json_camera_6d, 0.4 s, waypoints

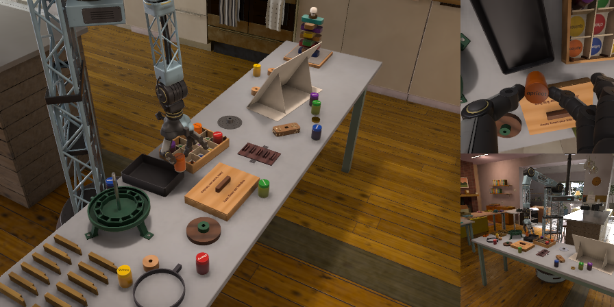R -188 7 1750, 3 79 62, 71 -45 54, 36, tips 0 -32 176, 30 97 176, 0 27 178, -30 104 172. Base. Camera 1194, 1 -81 -59
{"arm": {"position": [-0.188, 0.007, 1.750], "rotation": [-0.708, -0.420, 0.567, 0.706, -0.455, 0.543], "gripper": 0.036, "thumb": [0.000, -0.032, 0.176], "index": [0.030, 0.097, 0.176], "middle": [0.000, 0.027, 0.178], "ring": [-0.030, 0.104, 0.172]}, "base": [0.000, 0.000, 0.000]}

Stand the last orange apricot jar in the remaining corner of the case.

{"arm": {"position": [-0.163, -0.040, 1.840], "rotation": [-0.444, -0.534, 0.720, 0.895, -0.296, 0.333], "gripper": 0.021, "thumb": [0.000, -0.025, 0.174], "index": [0.030, 0.094, 0.176], "middle": [0.000, 0.016, 0.175], "ring": [-0.030, 0.099, 0.175]}, "base": [0.000, 0.000, 0.000]}
